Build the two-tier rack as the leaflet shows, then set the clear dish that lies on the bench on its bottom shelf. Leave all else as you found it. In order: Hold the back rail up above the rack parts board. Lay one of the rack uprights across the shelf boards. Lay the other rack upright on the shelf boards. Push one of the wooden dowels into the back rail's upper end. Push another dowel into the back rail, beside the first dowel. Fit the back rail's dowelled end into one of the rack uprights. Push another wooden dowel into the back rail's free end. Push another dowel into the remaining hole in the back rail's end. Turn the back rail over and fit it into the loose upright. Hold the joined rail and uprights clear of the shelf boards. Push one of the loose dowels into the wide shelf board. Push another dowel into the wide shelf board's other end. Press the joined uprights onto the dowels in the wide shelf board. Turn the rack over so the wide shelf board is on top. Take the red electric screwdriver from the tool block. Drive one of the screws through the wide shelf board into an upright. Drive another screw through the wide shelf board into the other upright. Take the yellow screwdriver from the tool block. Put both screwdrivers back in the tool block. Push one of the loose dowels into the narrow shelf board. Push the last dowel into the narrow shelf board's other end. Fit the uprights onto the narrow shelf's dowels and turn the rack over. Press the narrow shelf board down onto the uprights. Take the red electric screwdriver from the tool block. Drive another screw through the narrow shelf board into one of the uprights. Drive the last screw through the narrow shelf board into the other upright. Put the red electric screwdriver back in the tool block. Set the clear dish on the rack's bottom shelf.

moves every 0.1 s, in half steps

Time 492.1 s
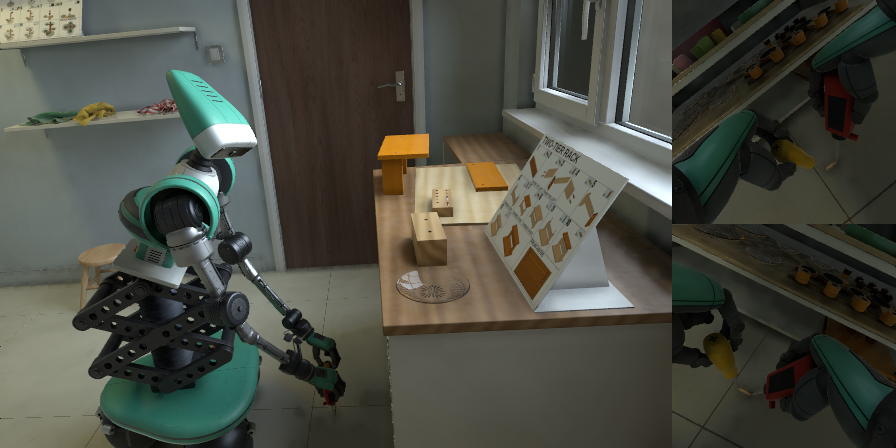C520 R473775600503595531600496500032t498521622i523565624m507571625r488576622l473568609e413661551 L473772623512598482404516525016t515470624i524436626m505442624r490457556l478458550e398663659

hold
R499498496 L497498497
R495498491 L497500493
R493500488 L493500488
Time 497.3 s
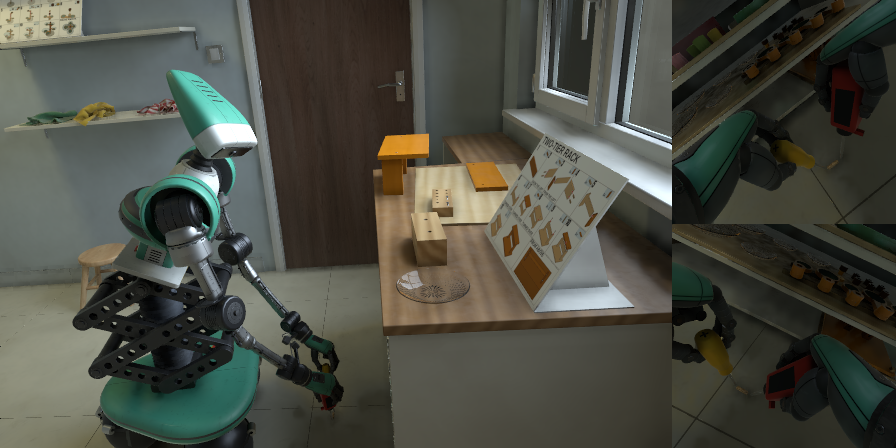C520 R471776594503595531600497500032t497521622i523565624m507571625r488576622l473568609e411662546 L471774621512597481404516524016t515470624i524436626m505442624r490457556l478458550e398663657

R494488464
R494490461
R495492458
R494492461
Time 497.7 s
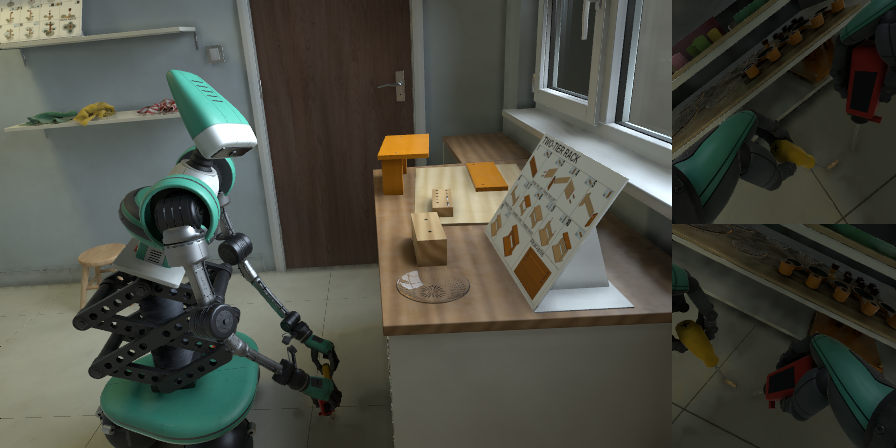C520 R469774585503595531600496500032t497521622i523565624m507571625r488576622l473568609e406662537 L471774621512597481404516524016t515470624i524436626m505442624r490457556l478458550e398663657

R495494465
R496496470
R499496483
hold
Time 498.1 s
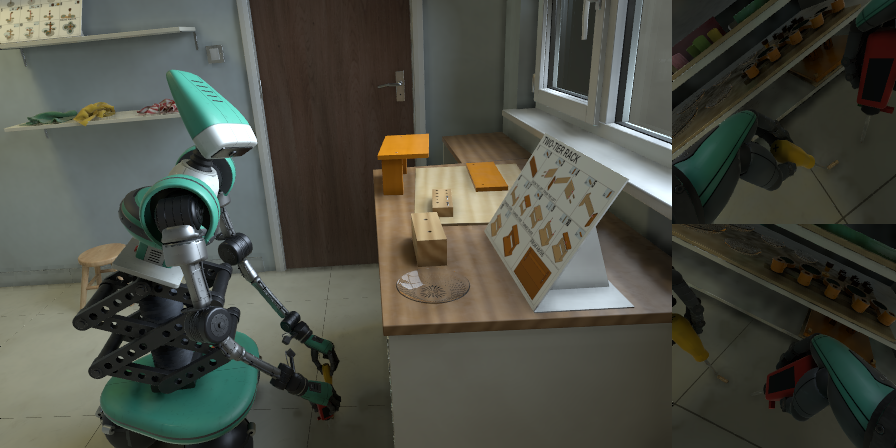C520 R469773581503595532600496500032t497521622i523565624m507571625r488576622l473568609e404662532 L471774621512597481404516524016t515470624i524436626m505442624r490457556l478458550e398663657

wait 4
R500498497
hold
hold
hold
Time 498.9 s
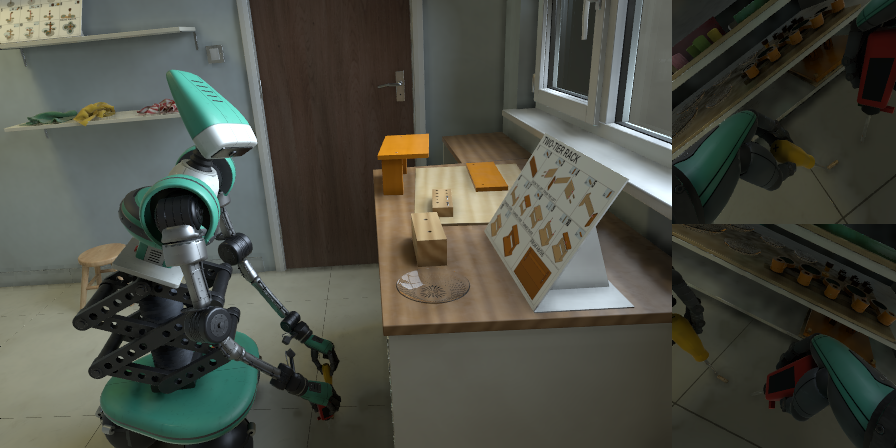C520 R469773580503595532600496500032t497521622i523565624m507571625r488576622l473568609e404662532 L471774621512597481404516524016t515470624i524436626m505442624r490457556l478458550e398663657

R507500497501492504500
R516502495505486506500e532494498
R522502495506484508500e544492498
R517502496505484509500e557486495
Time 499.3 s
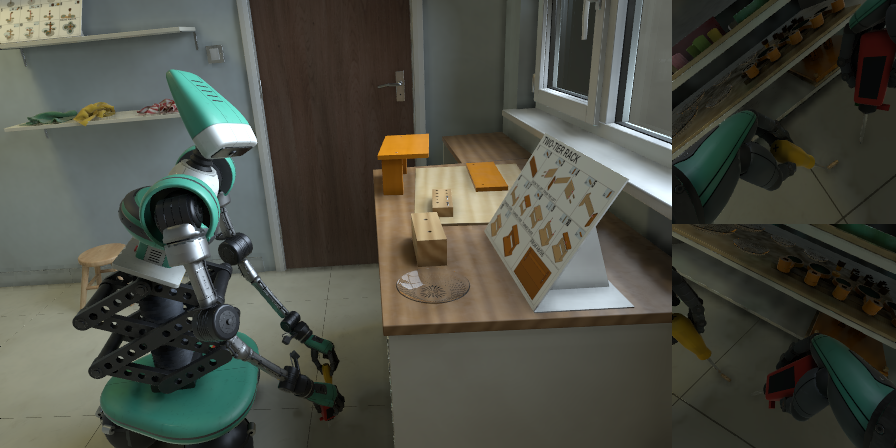C520 R471774580496594535600501509032t497521622i523565624m507571625r488576622l473568609e409660531 L471774621512597481404516524016t515470624i524436626m505442624r490457556l478458550e398662657

R517502496505486509500e573480495
R519502492506486508500e579476506
R518504491505486509500e574476522
R519502492506484511500e562480542
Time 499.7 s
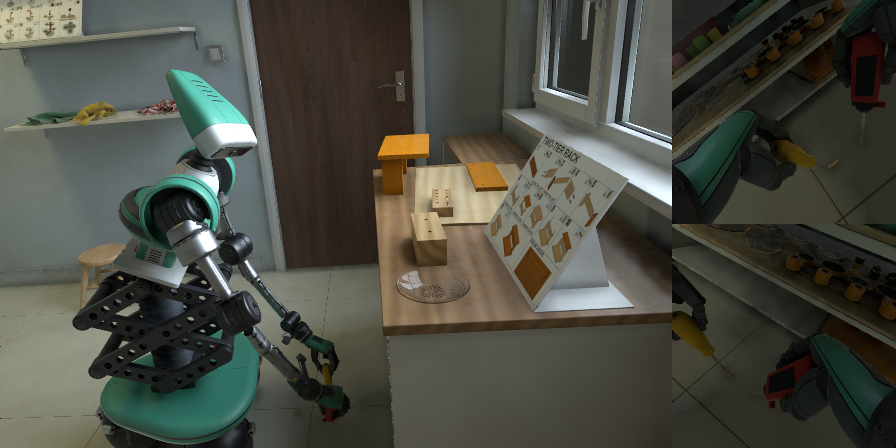C520 R474775579486592537598506521032t497521622i523565624m507571625r488576622l473568609e425656533 L471774622512598481404516524016t515470624i524436626m505442624r490457556l478458550e398662657

R525488493506486511500e550480527
R526466494503494513500e546470474
R520452497501500514500e546458440
R519444498503500516500e546454440 L500498500
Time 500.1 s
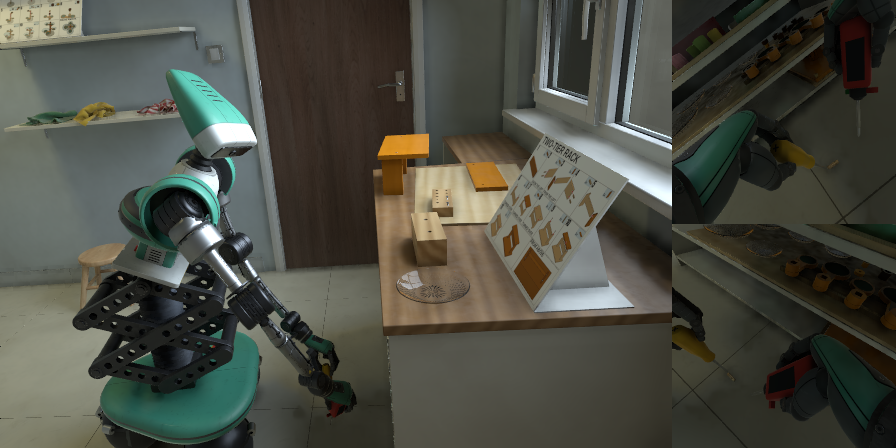C520 R479768577476589539596514525032t497521622i523565624m507571625r488576622l473568609e435649530 L471774621512597481404516524016t515470624i524436626m505442624r490457556l478458550e399662657

R505454503504502512500e524468450
R493472503501504502500e480498452
R480488511501506494500e438526458
R484490505500508490500e414540466
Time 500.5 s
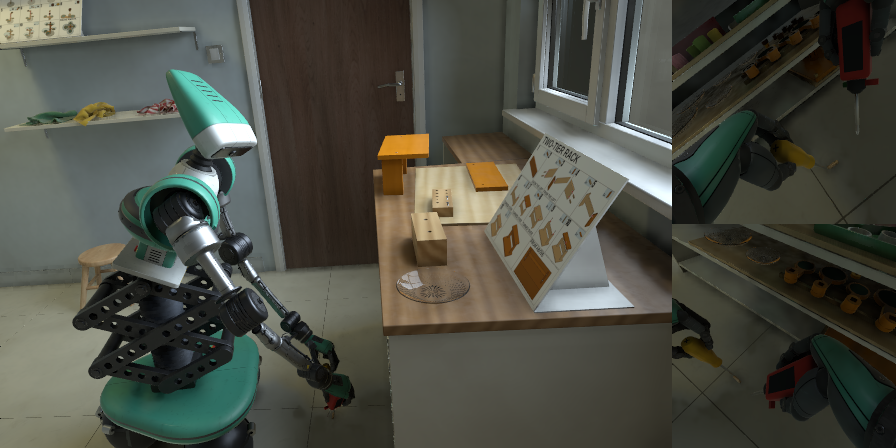C520 R477763579477589540596515522032t497521622i523565624m507571625r488576622l473568609e431648521 L471774621512597481404516524016t515470624i524436626m505442624r490457556l478458550e399662657

R483490501498508488500e401542479
R482490497499510486500e397540493
R480492501499512486500e395538510
R476492502497514484500
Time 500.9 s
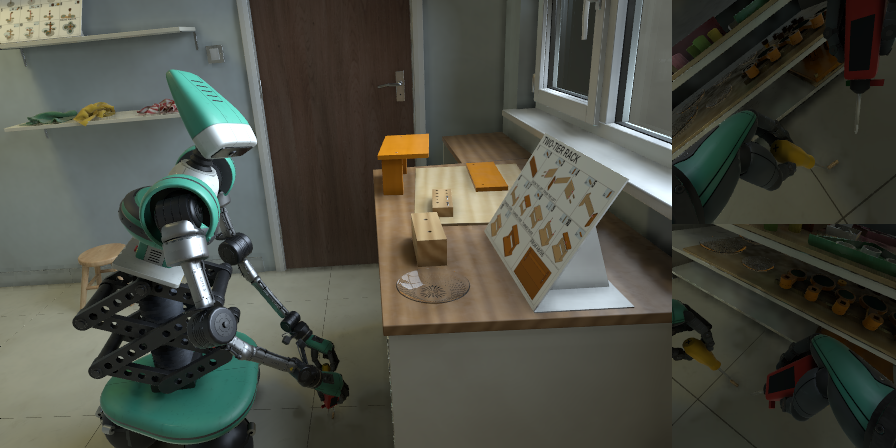C520 R474761579488591540599506515032t497521622i523565624m507571625r488576622l473568609e411656519 L471774621512597481404516524016t515470624i524436626m505442624r490457556l478458550e398662657

R473490504499514483500
R473490504499514483500
R478492505499510486500
R487496503499506493500t518549480m499485494r502493498
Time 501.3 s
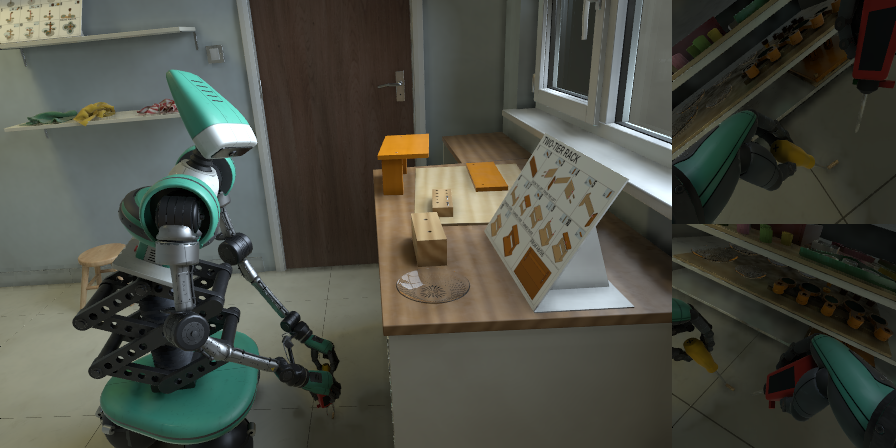C520 R469760579501592539600496507032t497521622i523565624m507571625r488576622l473568609e391661526 L471774621512597481404516524016t515470624i524436626m505442624r490457556l478458550e398663657

hold
hold
hold
hold
R501496502
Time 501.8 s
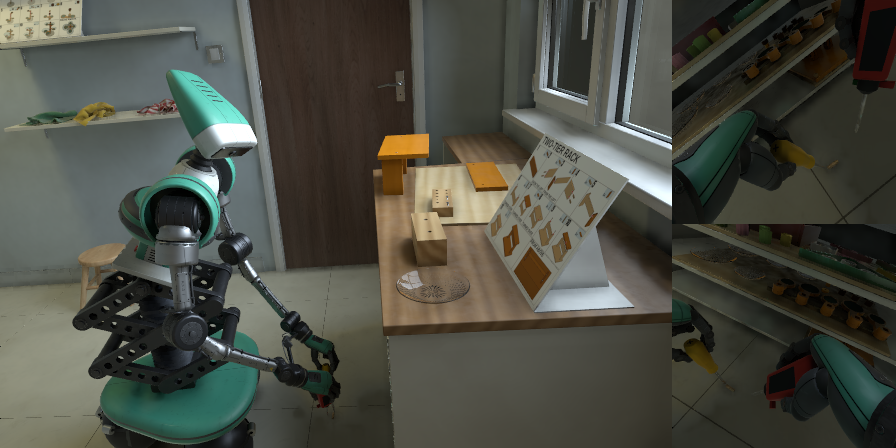C520 R469760579502592539600495507032t496521622i523565624m507572625r489577621l473568609e390661527 L471774622512597481404516524016t515470624i524436626m505442624r490457556l478458550e398663657

R501494504
hold
hold
hold
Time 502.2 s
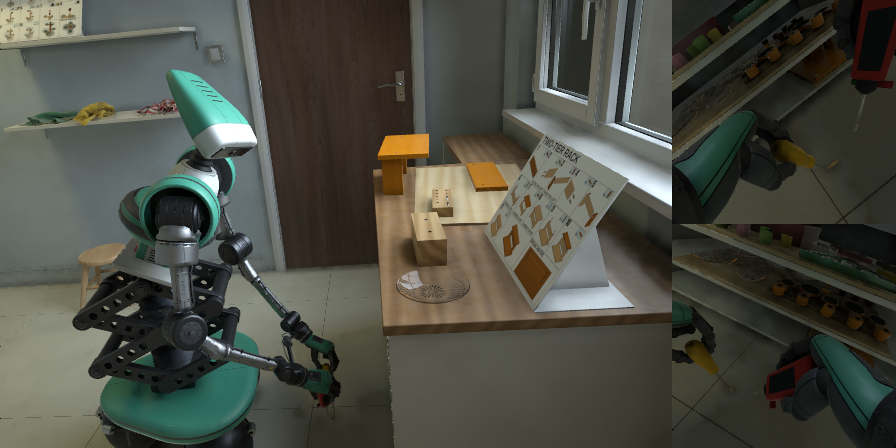C520 R469760580502592539600495506032t496521622i523565624m507572625r489577621l473568609e390661527 L471774622512597481404516524016t515470624i524436626m505442624r490457556l478458550e398663657

R502512512
R503528523
R505536532
R505536532t520548481i497476490r501493499
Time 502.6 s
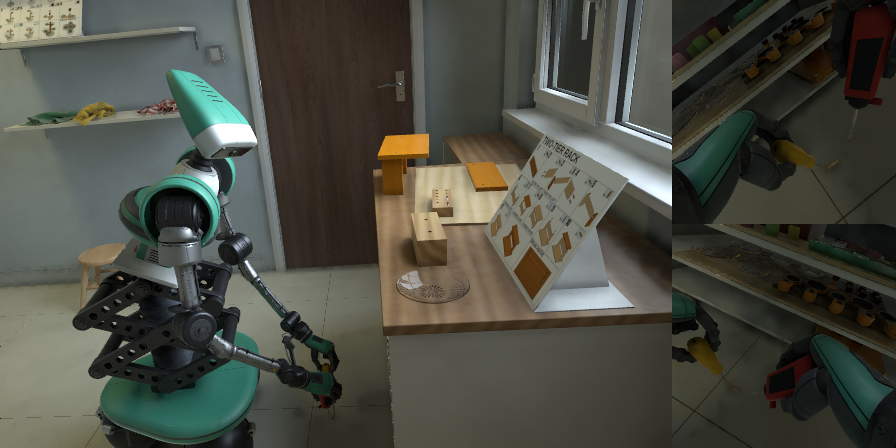C520 R470766585502592540600495506032t496521621i523565624m507572625r489577621l473568609e394662533 L471774622512597481404516524016t515470624i524436626m505442624r490457556l478458550e398663657

R505536532
R505536529
R503532523
R501528517
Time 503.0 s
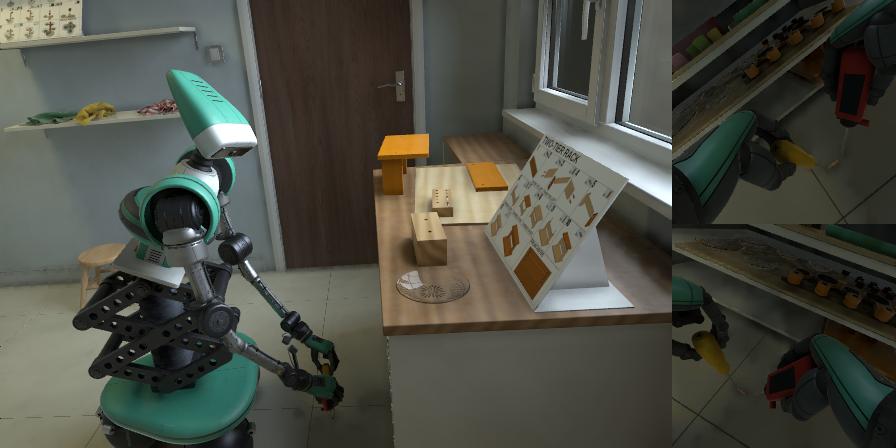C520 R471774591502592540600495507032t496521622i521565624m507571625r489577622l473568609e404663543 L471774622512597481404516524016t515470624i524436626m505442624r490457556l478458550e398663657

R500522510
R502516506
hold
hold
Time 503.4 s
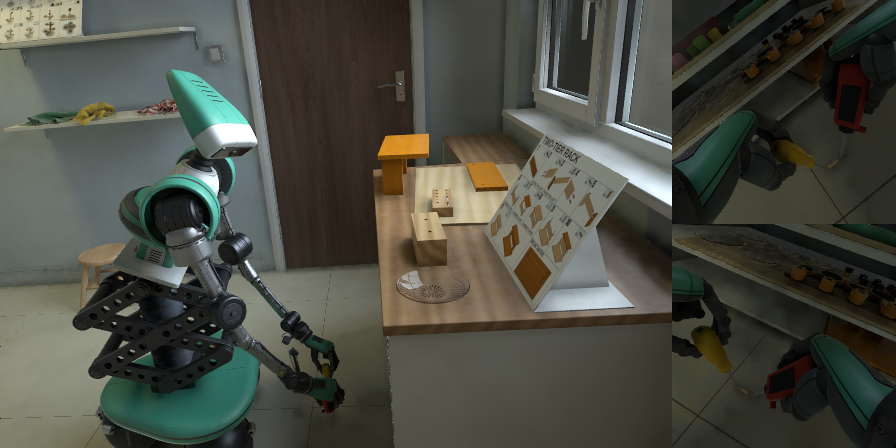C520 R471777592502592540600495507032t496521622i521565624m507571625r489577622l473568609e411662550 L471774622512597481404516524016t515470624i524436626m505442624r490457556l478458550e398663657

Rt521549480i499476490r501493499
hold
hold
hold
R500500497
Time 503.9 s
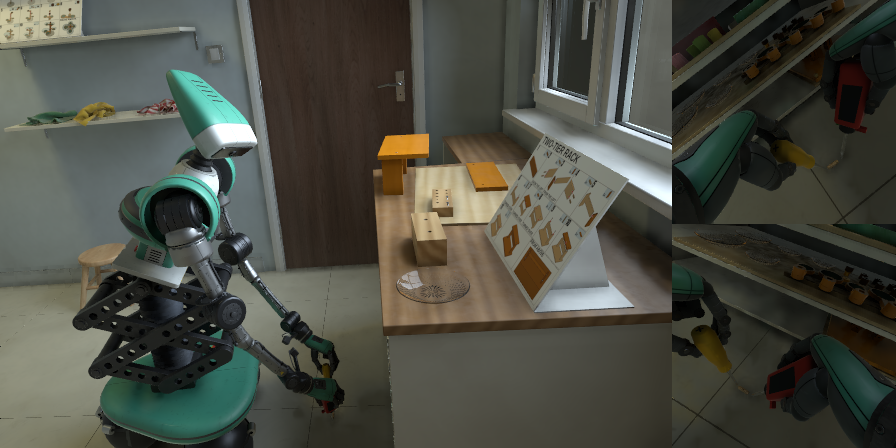C520 R471777592502592539600495507032t496521622i521565624m507571625r489577622l473568609e411662549 L471774622512597481404516524016t515470624i524436626m505442624r490457556l478458550e398663657

hold
hold
hold
R501498502
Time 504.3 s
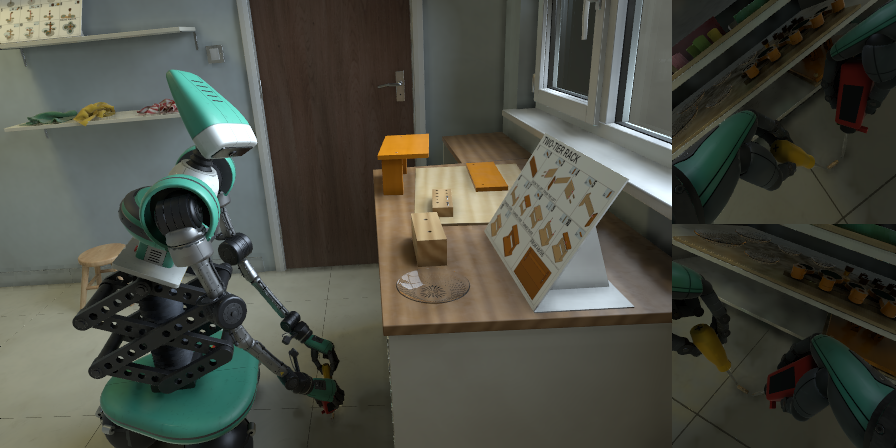C520 R471777591502592539600495507032t496521622i521565624m507571625r489577622l473568609e411662550 L471774622512597481404516524016t515470624i524436626m505442624r490457556l478458550e398663657

R501498504
R501498507
R501498507 L498498501
R501498504
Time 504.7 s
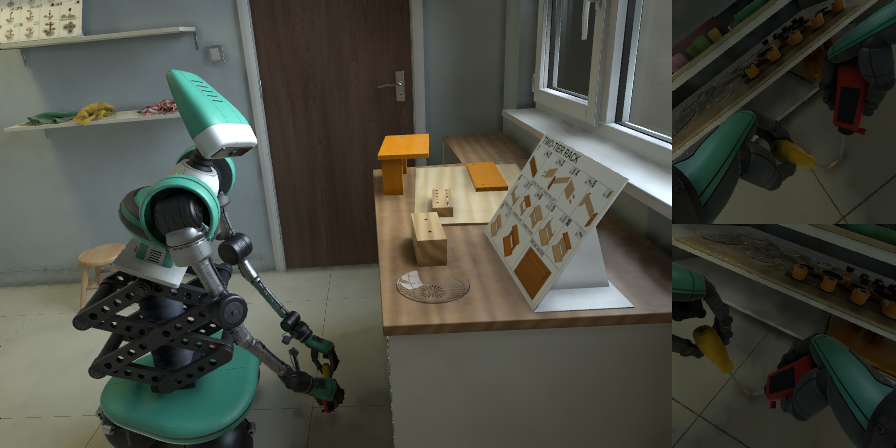C520 R471777593502592539600495507032t496521622i521565624m507571625r489577622l473568609e412661551 L471774622512597481404516524016t515470624i524436626m505442624r490457556l478458550e398663657

hold
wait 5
R500500500
L497498500
hold
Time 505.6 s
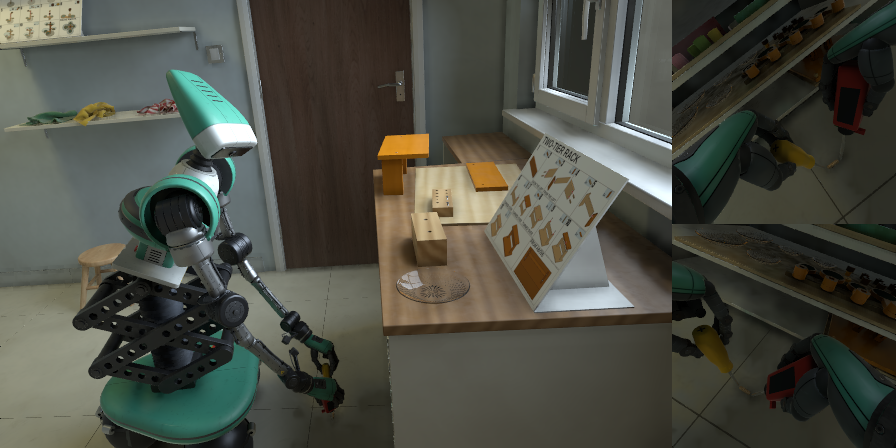C520 R471777593502592539600495507032t496521622i521565624m507571625r489577622l473568609e412661551 L471774622512597481404516524016t515470624i524436626m505442624r490457556l478458550e398663658

hold
hold
hold
R498498501 L500500497
R500498503 L499500496
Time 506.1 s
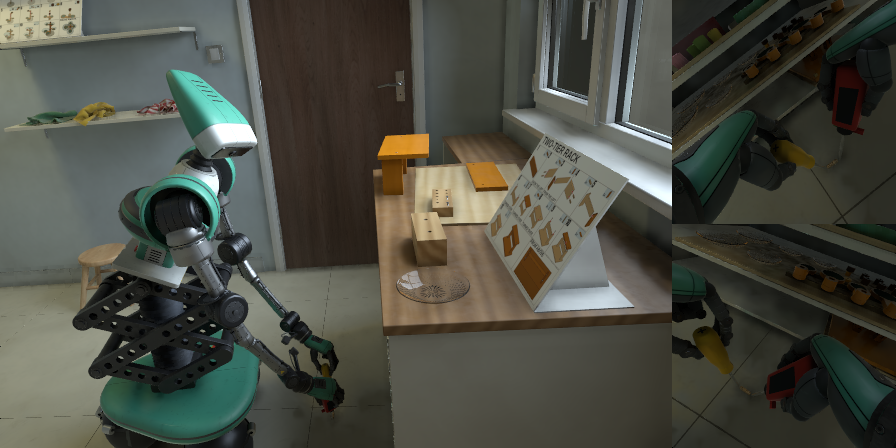C520 R471777593502592539600495507032t496521622i521565624m507571625r489577622l473568609e412661551 L471774621512597481404516524016t515470624i524436626m505442624r490457556l478458550e398663657

L499498496
R503498503 L499498496
hold
R500498503 L500498497
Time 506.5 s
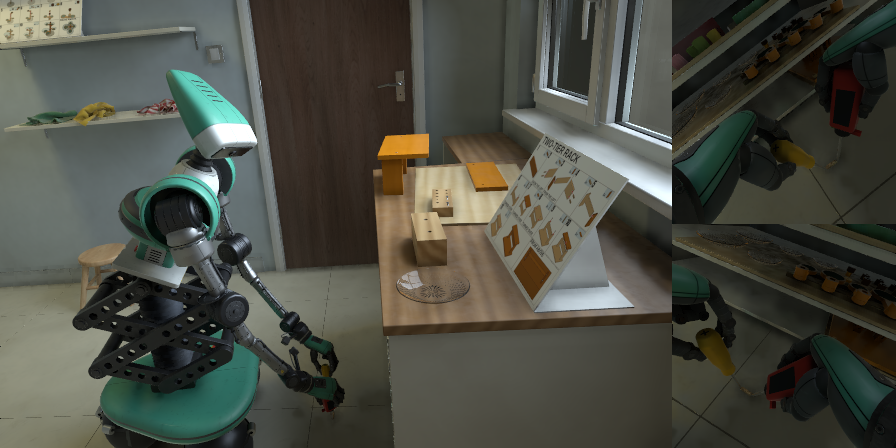C520 R471777594502592539600495507032t496521622i521565624m507571625r489577622l473568609e413661552 L471774621512597481404516524016t515470624i524436626m505442624r490457556l478458550e398663657

L500498497
hold
hold
Rm499484494r500493499
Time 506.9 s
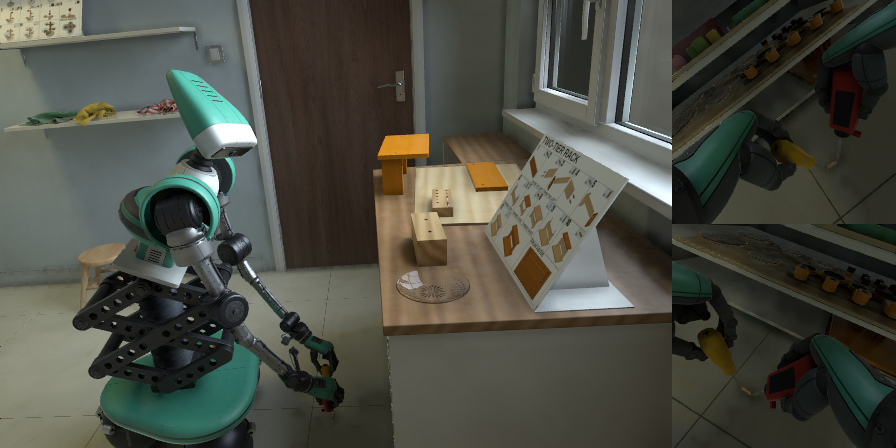C520 R471777594502592539600495507032t496521622i521565624m506571625r488577622l473568609e412661552 L471774620512597481404516524016t515470624i524436626m505442624r490457556l478458550e398663657

R501498502
hold
hold
hold
R500496500 L499496498
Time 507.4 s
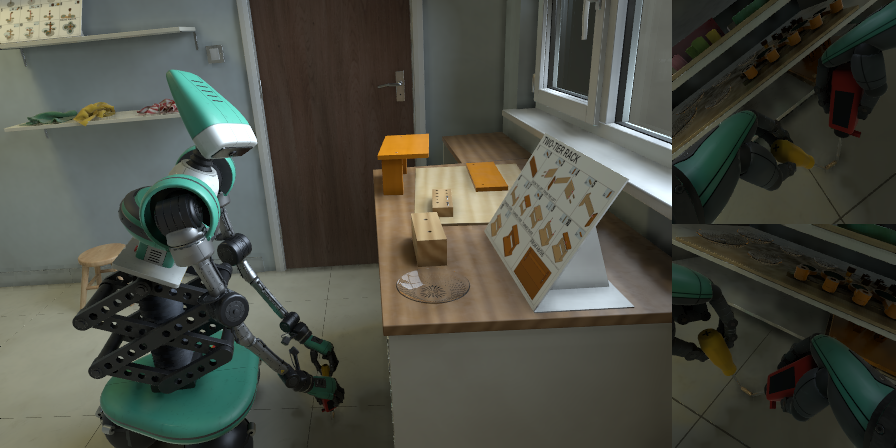C520 R471777594502592539600495507032t496521622i520565624m506571625r487577622l473568609e412661552 L471774620512597481404516524016t515470624i524436626m505442624r490457556l478458550e398663657

R500494500 L499492498
R502492499 L500492500
R502490499 L501492502
R499490498 L500492500
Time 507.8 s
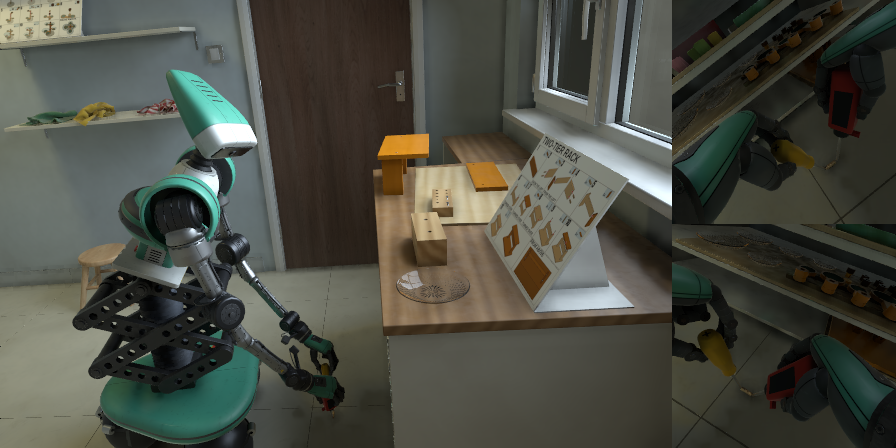C520 R471776594502592539600495507032t496521622i520565624m506571625r487577622l473568609e409662550 L471772620512597481404516524016t515470624i524436626m505442624r490457556l478458550e396663658

R500490500 L499492498
R500490500 L500490500
R500492500 L500492500
hold
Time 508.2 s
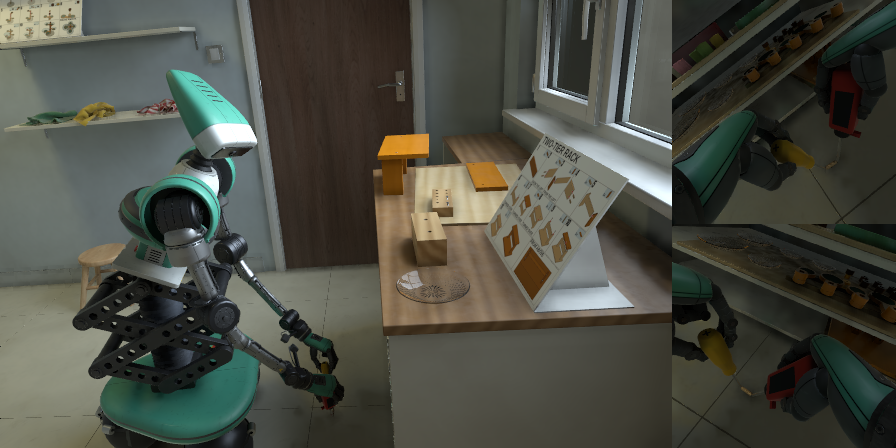C520 R471774594502592539600495507032t496521622i520565624m506571625r487577622l473568609e406663548 L470771620512598481404516524016t515470624i524436626m505442624r490457556l478458550e393663659

R500496500
hold
hold
hold
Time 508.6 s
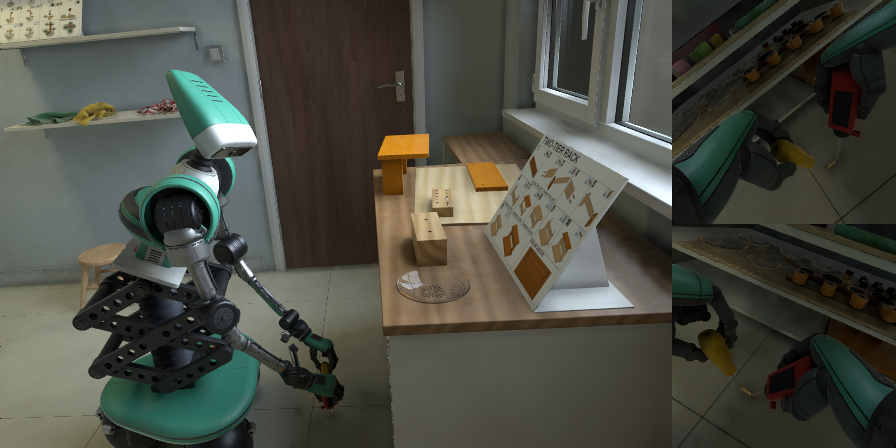C520 R471774594502592539600495507032t496521622i520565624m506571625r487577622l473568609e406663547 L470771620512597481404516524016t515470624i524436626m505442624r490457556l478458550e393663659

hold
L500498500
hold
hold
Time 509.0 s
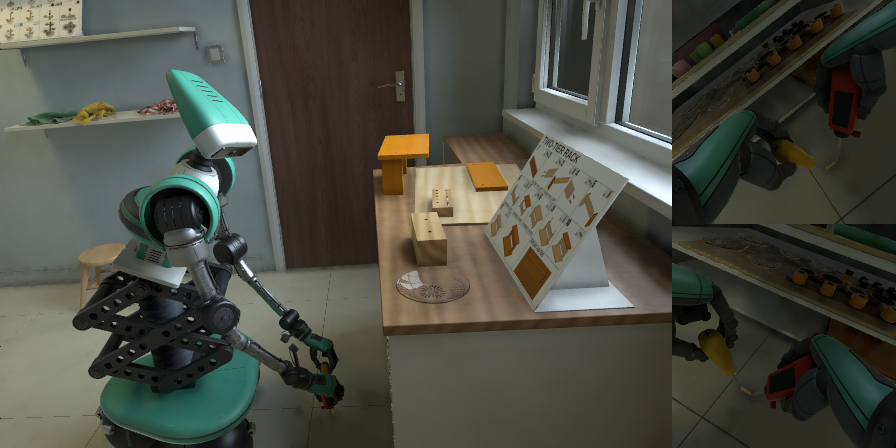C520 R471774594502592539600495507032t496521622i520565624m506571625r487577622l473568609e406663547 L470771620512597481404516524016t515470624i524436626m505442624r490457556l478458550e393663659

L500498500
R500496500 L500494500
R500488500 L500488500
R500482500 L500484500
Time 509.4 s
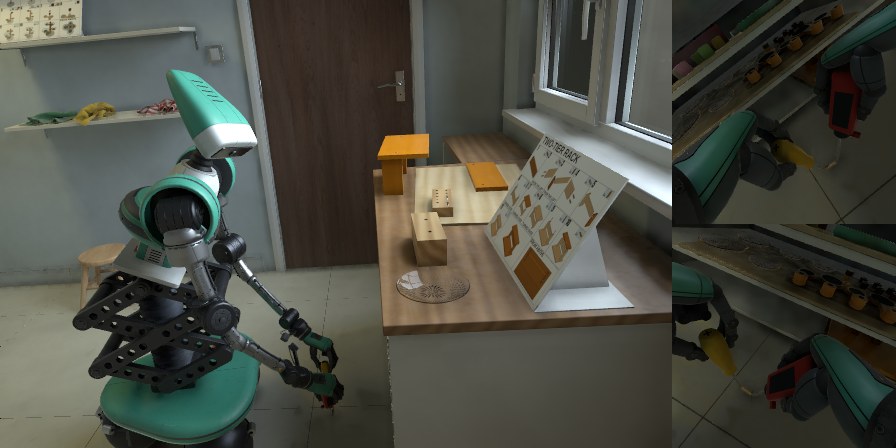C520 R471773594502592539600495507032t496521622i520565624m506571625r487577622l473568609e405663547 L470769620512597481404516525016t515470624i524436626m505442624r490457556l478458550e392663659

R500478500 L501480502
R500478500 L501478502497500500500
R502476499 L500476500
R500474500 L500474500
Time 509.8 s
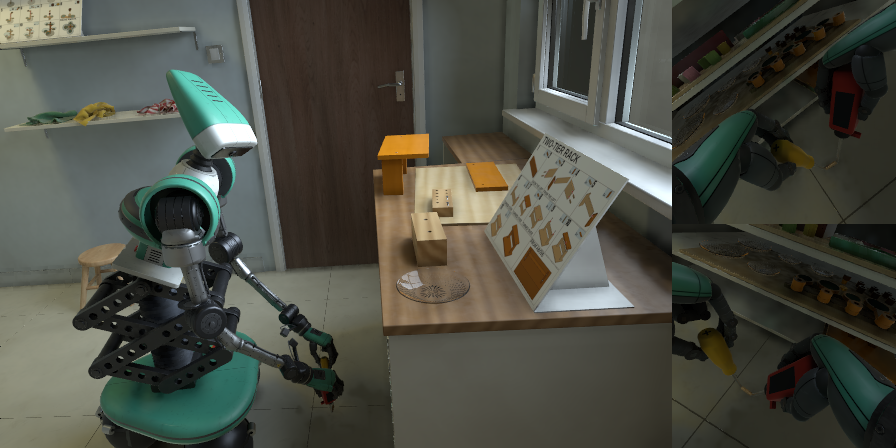C520 R471768594502592539600495507032t496521622i520565624m506571625r487577622l473568609e399663544 L471765620512597480404517524016t515470624i524436626m505442624r490457556l478458550e388663663

R500472500 L499474498
R500472500 L500474500
R500472500502500499500 L500474500
R500474500 L500474500
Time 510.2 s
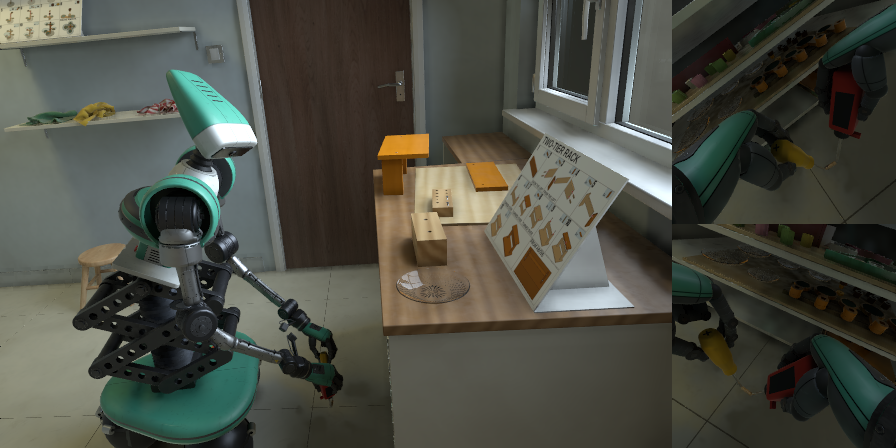C520 R471763594502592540600495506032t496521622i520565624m506571625r487577622l473568609e393663541 L470759620512597480404516524016t515470624i524436626m505442624r490457556l478458550e384663665

R500472500 L500474500
R500472500 L500474500
R500472500 L500474500
R501472502 L500472500
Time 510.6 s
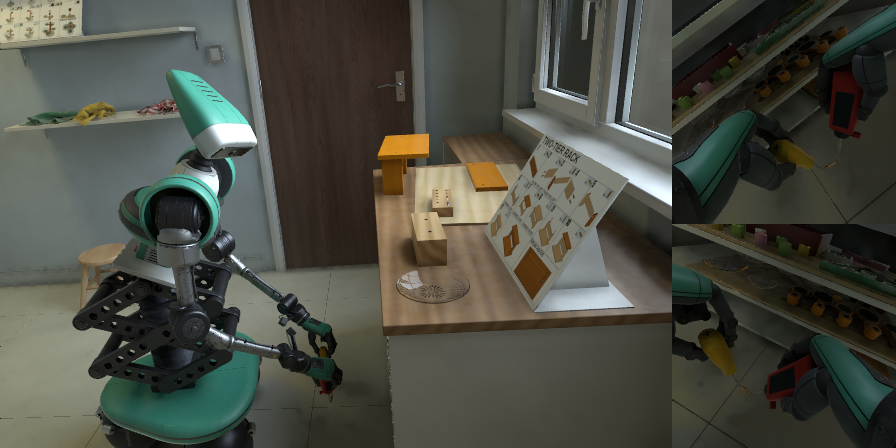C520 R471757594502592540600495506032t496521622i520565624m506571625r487577622l473568609e389663540 L470754620512597480404517524016t515470624i524436626m505442624r490457556l478458550e381663668

R500472500t520548481i500476490 L500474500
R499472498 L501474502
R500472500 L502472499
R500474500 L500474500
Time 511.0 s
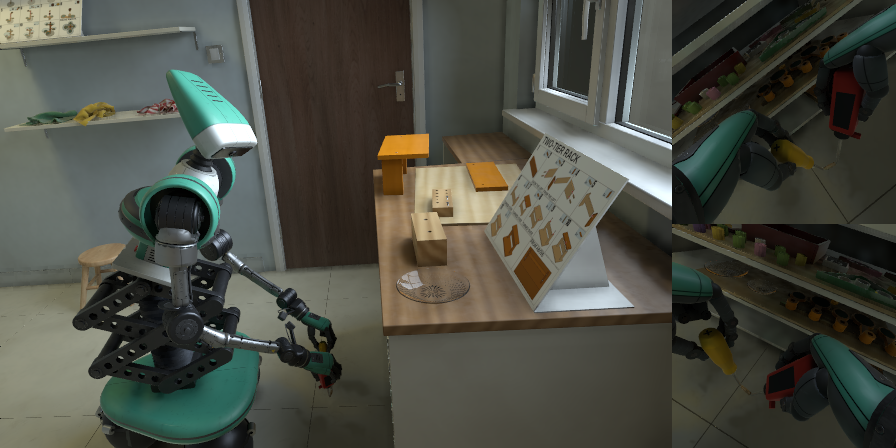C520 R471752594502592540600495506032t497521622i524565624m507572625r488577622l473568609e385663538 L470748620512597480404517524016t515470624i524436626m505442624r490457556l478458550e378662670

R500472500 L500474500
R500474500 L500474500497500500500
R500472500 L500474500
R500472500 L500474500
